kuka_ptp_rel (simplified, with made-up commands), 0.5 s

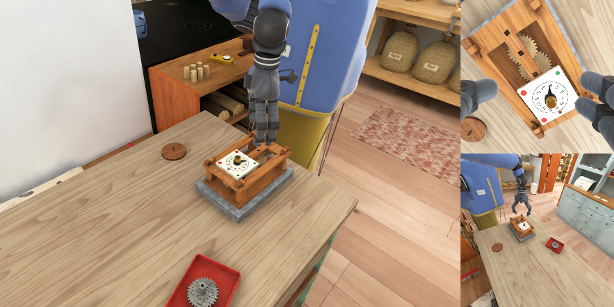R joints 126 17 -104 118 -72 29 152, 590 54 217, 1 0 -100, 78 63 1, 84, tips 0 -53 175, 15 54 178, -15 54 178. Torso joints 563. Base. Camera 1211 290 687, -67 -34 -65, -48 87 4

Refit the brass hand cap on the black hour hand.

PTP_REL {A1 6.31, A2 -2.82, A3 3.43, A4 3.33, A5 3.64, A6 6.23, A7 8.86}
GRIP(152.3)
SET_thumb({thumb_x 0.0, thumb_y -28.0, thumb_z -0.1})
SET_index({index_x 0.0, index_y 25.5, index_z 0.3})
SET_middle({middle_x 0.0, middle_y 24.7, middle_z 0.3})
